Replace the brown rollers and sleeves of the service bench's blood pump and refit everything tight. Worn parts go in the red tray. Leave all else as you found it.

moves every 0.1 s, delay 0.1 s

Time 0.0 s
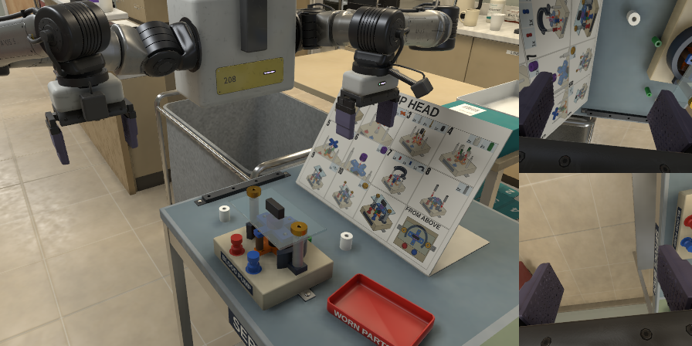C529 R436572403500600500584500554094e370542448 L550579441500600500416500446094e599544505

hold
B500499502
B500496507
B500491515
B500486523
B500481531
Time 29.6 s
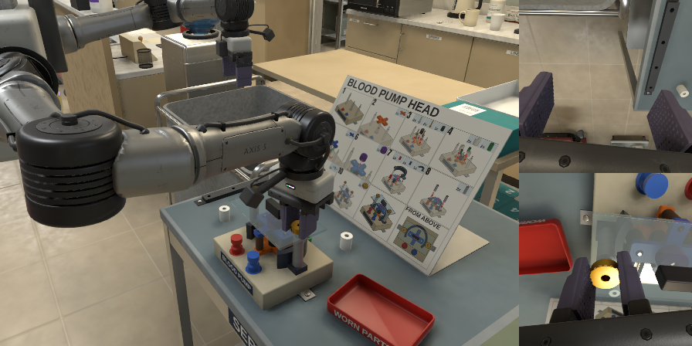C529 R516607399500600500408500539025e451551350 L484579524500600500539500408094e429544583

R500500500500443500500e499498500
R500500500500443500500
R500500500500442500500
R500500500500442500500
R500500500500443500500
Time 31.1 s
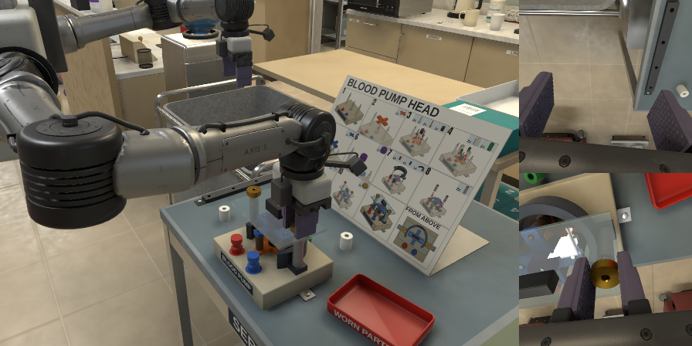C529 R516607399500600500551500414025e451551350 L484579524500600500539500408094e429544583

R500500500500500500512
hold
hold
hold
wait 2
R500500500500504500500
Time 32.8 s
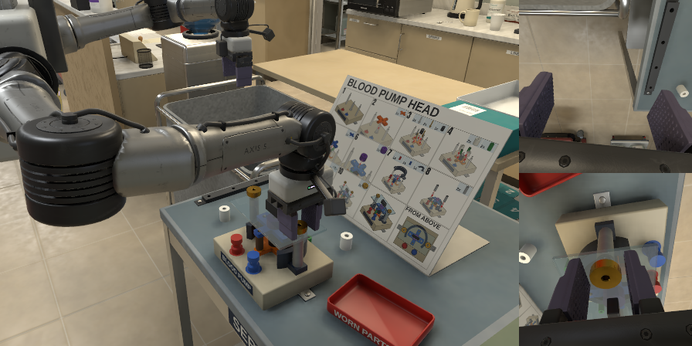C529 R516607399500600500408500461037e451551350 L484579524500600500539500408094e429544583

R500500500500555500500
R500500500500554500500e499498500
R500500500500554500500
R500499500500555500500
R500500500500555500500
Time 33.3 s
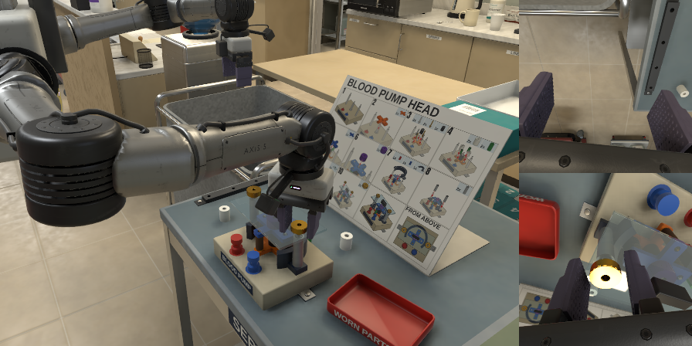C529 R516607399500600500424500565037e451551350 L484579524500600500539500408094e429544583

R500500500500554500500
R500500500500554500500e499497500
R500500500500554500500
R500500500500554500500
R500500500500555500500
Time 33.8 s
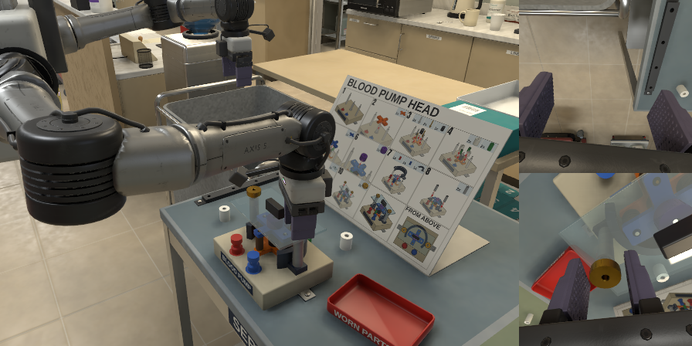C529 R516607399500600500502500600037e452551350 L484579524500600500539500408094e429544583

R500500500500555500500
R500500500500554500500e499497500
R500500499500554500500
R500499500500555499463
R500501500500555500500
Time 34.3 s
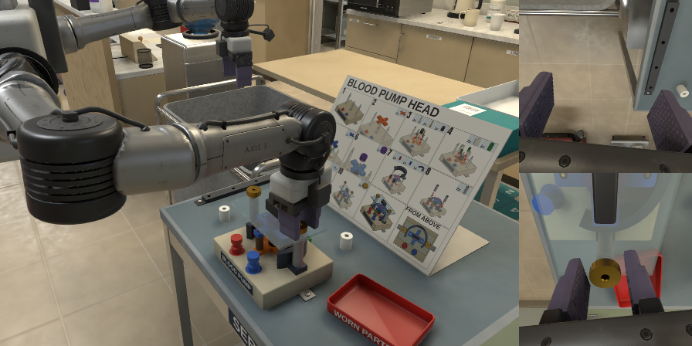C529 R516607399500600500590500543037e451551350 L484579524500600500539500408094e429544583

R500501500500550500500
R500500500500532500500
R500499500500509500500
R500499500500480500500
R500499500500458500500e499496500
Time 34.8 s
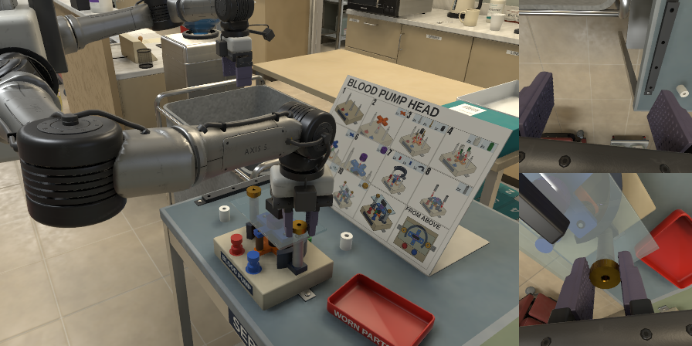C529 R516607399500600500596500527027e451551350 L484579524500600500539500408094e429544583

R500499500500448500500
R500500500500446500500
R500500500500446500500
R500500500500446500500
R500500500500446500500
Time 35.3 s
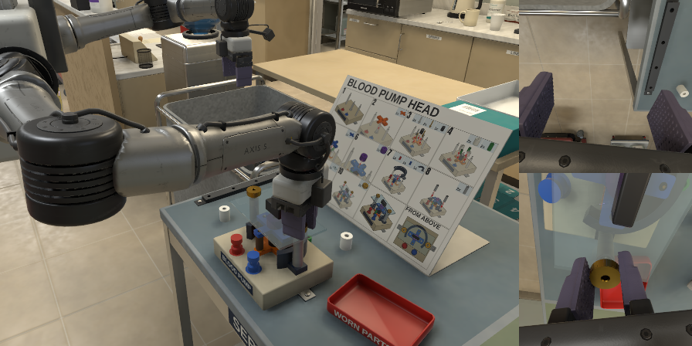C529 R516607399500600500530500595027e451551350 L484579524500600500539500408094e429544583

R500500500500446500500
R500500500500447500500e500496501
R500500500500447500500
R500500500500446500500
R500500500500446501500
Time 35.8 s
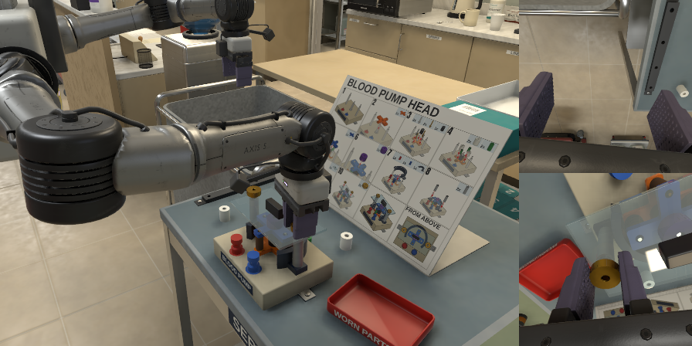C529 R516607399500600500446500584027e451550350 L484579524500600500539500408094e429544583

R500500499500446500500
R500500499500446500500
R500500499500446500500
R500500499500446500500e499498500
R500499499499446500500
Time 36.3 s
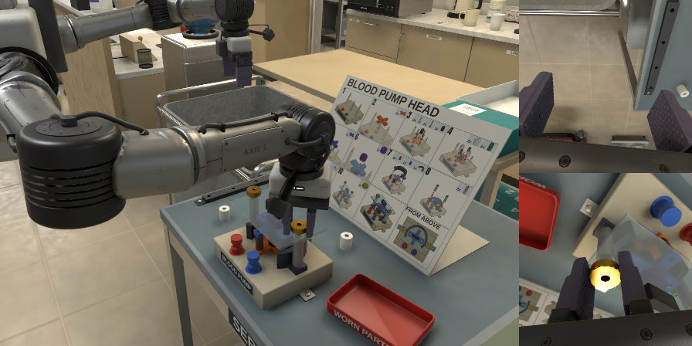C529 R516607399500600500400500491027e451551350 L484579524500600500539500408094e429544583

R500498499499446500500
R500497499500446500500
R500497499500446500500
R500496499500446500500
R500496500500446500500e500496501
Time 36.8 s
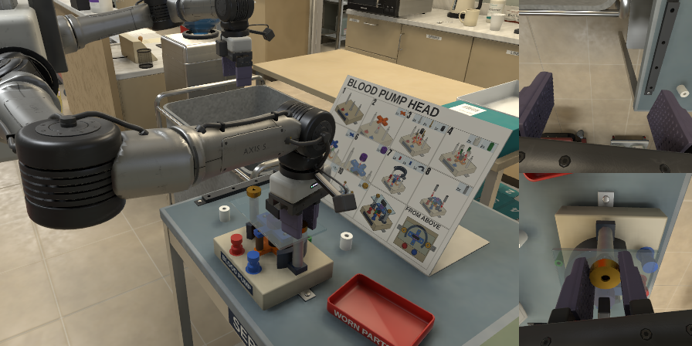C529 R516606399500600500452500412027e451551350 L484579524500600500539500408094e429544583

R500498500500446500500
R501499500500450500500
R500501500500468500500
R500500500500488500500
hold
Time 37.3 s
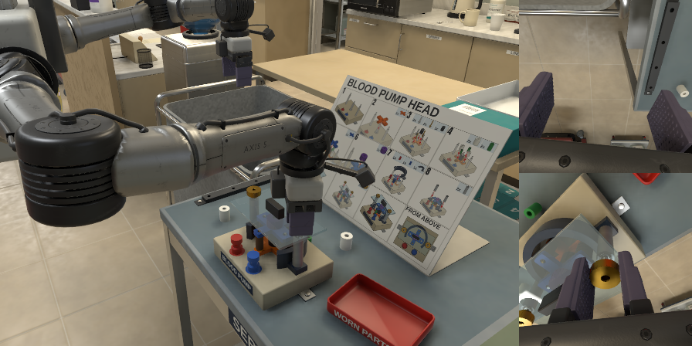C529 R516606399500600500509500400027e451551350 L484579524500600500539500408094e429544583

hold
R501488499
R502479496
R504485491500506499500
R506498486500512500500
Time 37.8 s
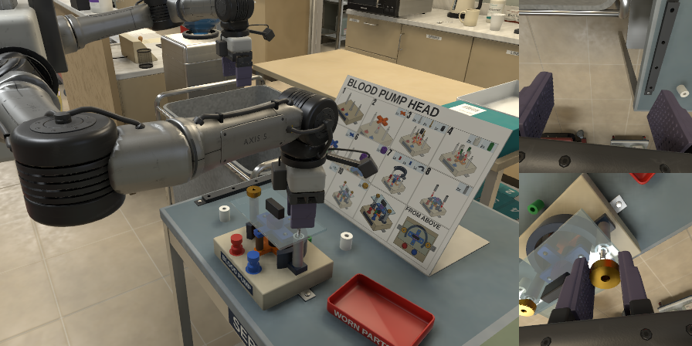C529 R518601396500600500503500400027e450550349 L485579524500600500539500408094e429544583

R508507482500516500500
R509510481500518500500
R508512481499519500500
R508512481499519500500
R508512481500519500500
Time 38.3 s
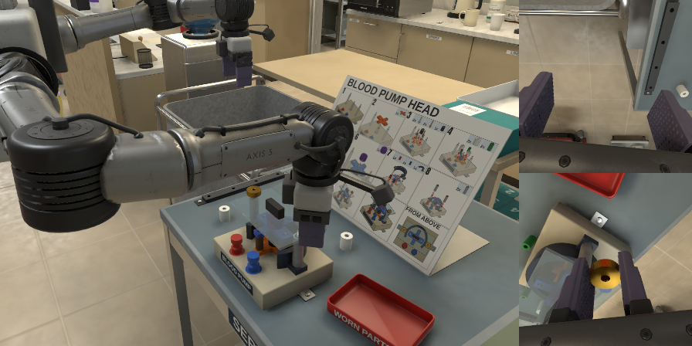C529 R522606387500600500473500404027e450552349 L484579524500600500539500408094e429544583

R508513481500519500500
R508513481500518500500
R509512482500518499500
R509512482500519499500e503498503
R508512482500519500500
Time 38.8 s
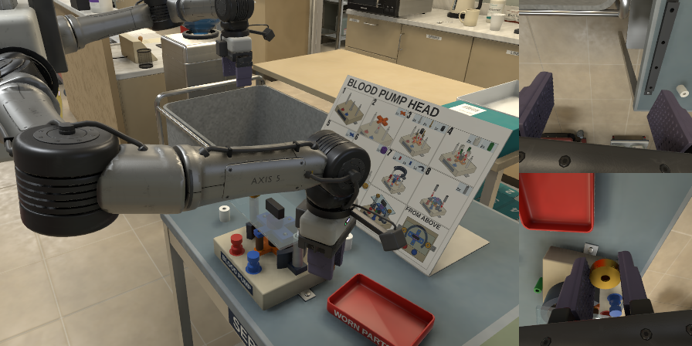C529 R526613377500600500442500419027e450553349 L484579524500600500539500408094e429544583

R508512482500519500500
R508513481499518500500
R509513482500518500500
R509512482500519500500
R508512481500519500500
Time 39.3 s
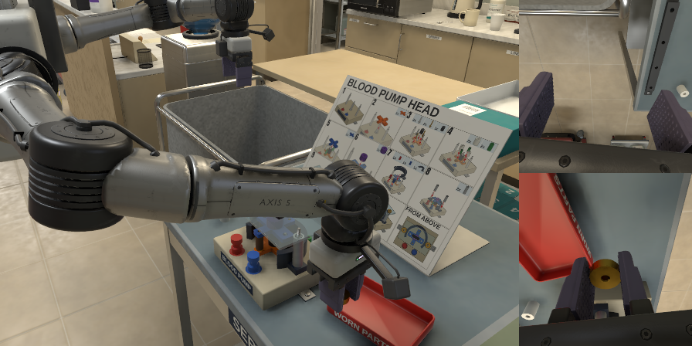C529 R531620366500600500416500446027e453553351 L484579524500600500539500408094e429544584

R508512481500519499500
R508513482499519500500
R508513482500518500500
R508513483500518500500
R507514484500519500500
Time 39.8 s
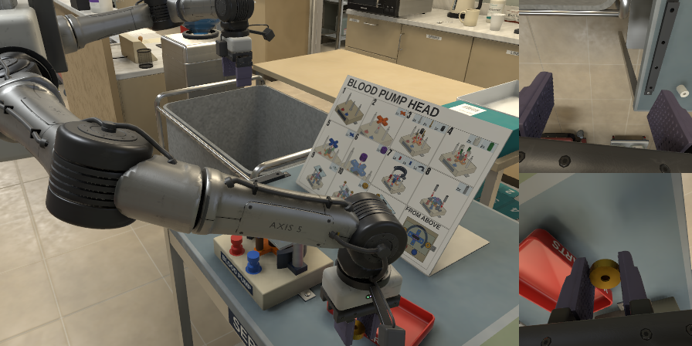C529 R535627357500600500402500478027e457555354 L484579524500600500539500408094e429544583

R505517489499517500500
R503520493499514499500
R502522497500509500500
R500520499
R500512501
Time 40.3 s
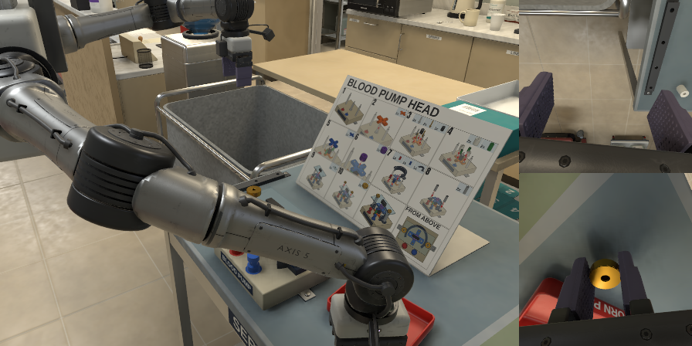C529 R537637354500600500400500496027e461559358 L484579524500600500539500408094e429544583

R500504500
hold
hold
R500500500500500500515
R500500500
hold
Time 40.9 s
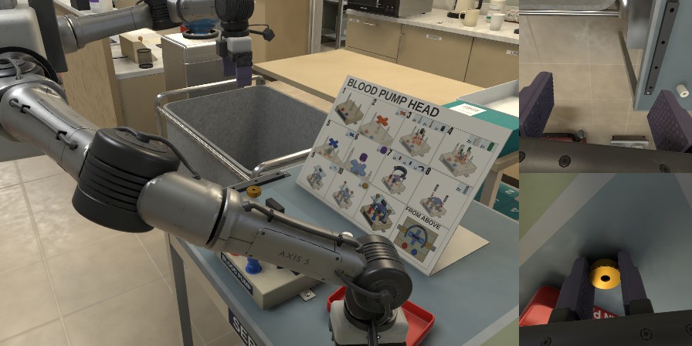C529 R537638354500600500400500496027e462559359 L484579524500600500539500408094e429544583

hold
hold
hold
R500498500
R500485501500501500500
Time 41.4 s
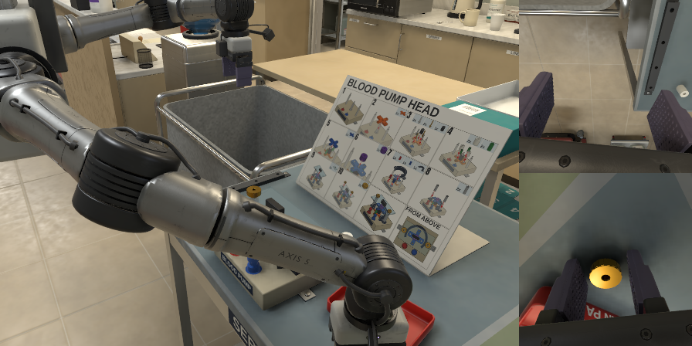C529 R537637354500600500400500496042e462559358 L484579524500600500539500408094e429544583

R499472502500504500495
R494467510500510500500
R489470519500516500500
R485475527500519500500
R484477531500519500500
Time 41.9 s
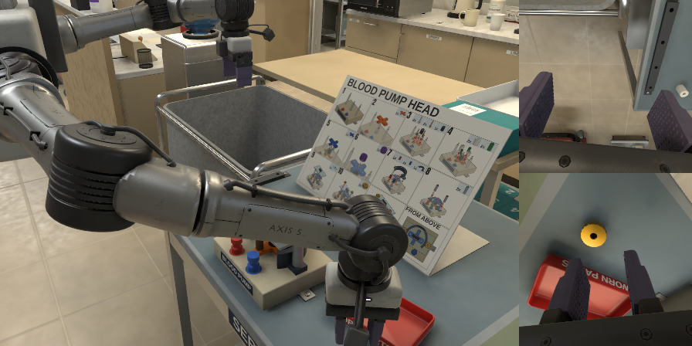C529 R533623362500600500401500516037e454555352 L484579524500600500539500408094e429544583

R483478533500519500500
R483478533500519500500
R483478533501520501500
R483478533501520501500
R483478534500519501500
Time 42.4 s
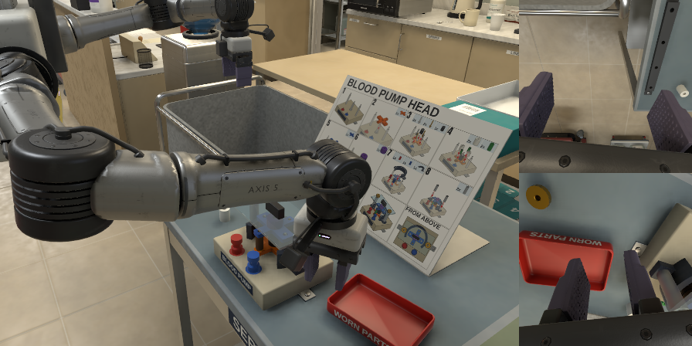C529 R523609381500600500415500553037e448554348 L484579524500600500539500408094e429544584

R482479534500519500500
R482482535501519500500
R481486536501520500500e502493502 Le500501500
R481489537500519501500
R481490537500519501500
